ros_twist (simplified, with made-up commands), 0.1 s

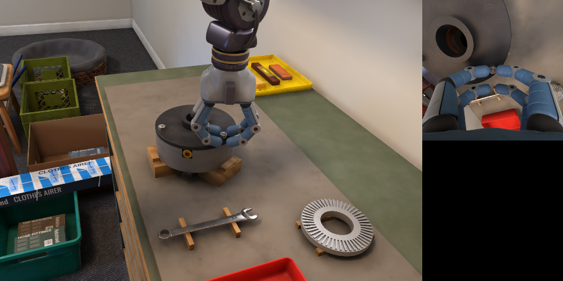R 851 134 104, -1 0 -100, 94 -33 -1, 9, tips 18 -12 131, 18 13 131, -18 11 131, -18 -11 131. Base. Camera 617 -377 483, 31 77 -56, 94 -35 4

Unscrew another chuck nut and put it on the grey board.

twist: {linear: {x: -0.005, y: 0.001, z: 0.000}, angular: {x: -0.01, y: 0.01, z: -0.23}}
gripper: {position: 0.000}
thumb: {thumb_x: 0.000, thumb_y: -0.012, thumb_z: 0.002}
index: {index_x: 0.000, index_y: 0.013, index_z: -0.003}
middle: {middle_x: 0.000, middle_y: -0.019, middle_z: 0.000}
ring: {ring_x: 0.000, ring_y: 0.020, ring_z: 0.000}
cmd_vel: {linear: {x: 0.000, y: 0.000}, angular: {z: 0.00}}
